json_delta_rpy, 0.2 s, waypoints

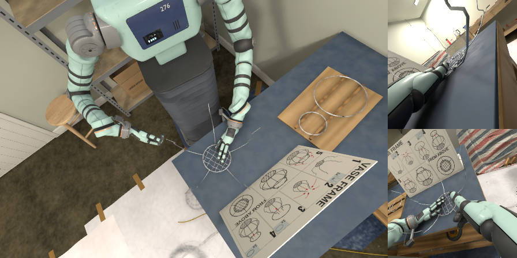R 302 -169 984, -20 93 -32, 86 0 -51, 0, tips 54 80 67, 19 68 88, 4 71 93. L 437 32 777, 24 -34 -91, -68 60 -41, 26, tips 46 -87 63, 23 -121 80, 4 -131 83. Base. Camera 663 -32 1652, -40 -3 -92, 40 89 -20

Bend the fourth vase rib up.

{"right": {"position": {"x": 9.0, "y": 10.2, "z": -5.6}, "rotation": {"roll": -0.2, "pitch": 0.0, "yaw": -0.1}, "thumb": {"thumb_x": 0.0, "thumb_y": 0.0, "thumb_z": 0.1}, "index": {"index_x": -0.2, "index_y": 0.3, "index_z": -0.3}, "middle": {"middle_x": 0.0, "middle_y": -0.1, "middle_z": -0.1}}, "left": {"position": {"x": -1.0, "y": 0.5, "z": -4.4}, "rotation": {"roll": 0.9, "pitch": 0.9, "yaw": -0.1}, "grip": 0.14, "thumb": {"thumb_x": 0.2, "thumb_y": -0.1, "thumb_z": 0.7}, "index": {"index_x": 0.0, "index_y": 4.0, "index_z": 5.0}, "middle": {"middle_x": -1.0, "middle_y": 6.0, "middle_z": 7.0}}, "base": {"forward": 0.0, "left": -0.1, "turn_left": 0.0}}
